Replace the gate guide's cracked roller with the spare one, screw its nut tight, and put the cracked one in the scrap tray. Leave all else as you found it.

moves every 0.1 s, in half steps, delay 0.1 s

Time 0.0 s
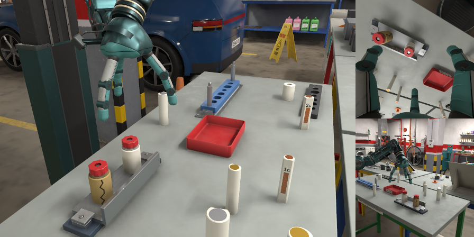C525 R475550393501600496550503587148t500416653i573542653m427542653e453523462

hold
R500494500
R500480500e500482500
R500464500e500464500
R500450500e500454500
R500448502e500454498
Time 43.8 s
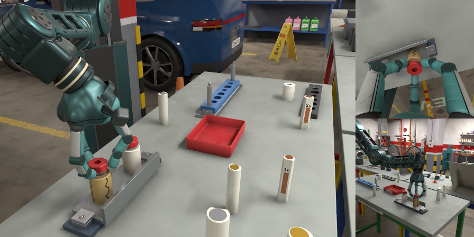C525 R462569363500600500401500489038t500472651i523513652m476514652e450515429

R500500502500606500500t500498501i503502501m497502501
R500500502500608500500t500501501i499499501m501499501
R500500500500608500500t500505500i497498500m503498500
R502500500498602500500i496497500m504498500
R502500500498580500500t500505500i496497500m504497500
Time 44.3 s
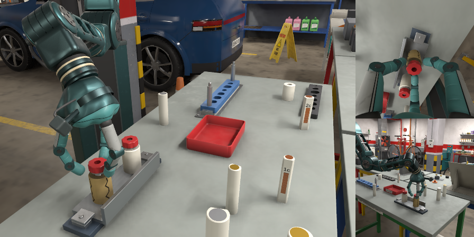C525 R462569363500600501434499575040t500472652i525514652m475514652e453524442

R502500502498552500500t500505500i496498500m504498500
R500500500500528500500t500501500i499499500m502499500
R500502500500504500500t500507497i491495496m509495496
R500500500500466500500t500512495i485491493m515491493
R500500502500428500500t500510496i487493494m513492494
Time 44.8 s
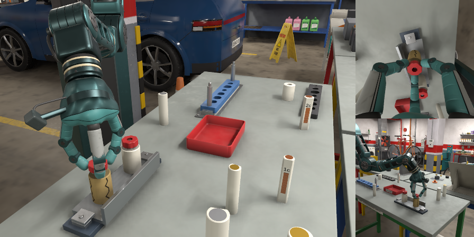C525 R462569364499600500459500591029t500477652i520511652m479512652e454525444

R498500500502406500500t500512495i485491493m515491493
R498500500502396500500i486492493m514492493
R500500500500394500500t500513494i484491492m516491492
R500498500500392500500t500514494i483490491m518490491
R500498500500392500500t500516493i481489489m520488489
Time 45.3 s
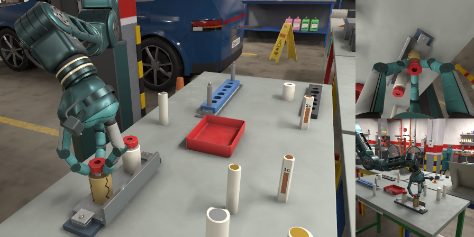C525 R462569364499600499404499527028t500478651i519511651m480511652e450518433

R500500500502396500500t500512495i485491493m515491493
R500498500502420500500t500504498i495497498m505497498
R500498500500448500500t500499500i501500500m499500500
R500500500500472500500t500499500i501501500m499501500
R500500500500496500500t500498500i501501500m499501500
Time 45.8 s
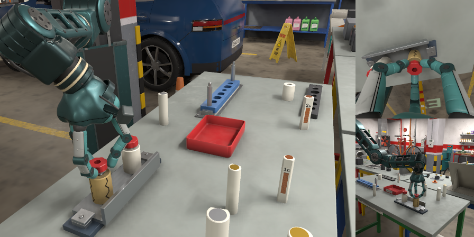C525 R462569363500600500409500458031t500476652i520512652m479512652e450509422

R500498500500534500500t500498500i502501500m498501500
R500498500500572500500t500494500i505503500m495503500
R500498502500594500500t500494500i506503500
R500498502500604500500m496502500
R500500502500606500500
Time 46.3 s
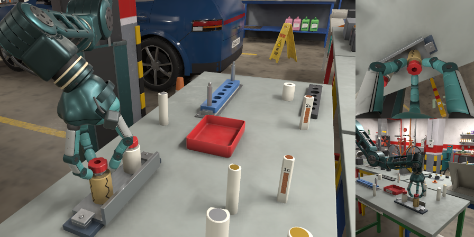C525 R462569363500600500400500507043t500470652i525515652m474515652e450517432

R500500502498606500500t500502501i498499501m502499501
R500500500498606500500t500508501i497498501m504498501
R502500500498602498500t500504500i496498500m504498500
R502500500500580498500t500506500i495497500m505497500
R502500502500554500500t500501499i499499499m502499499
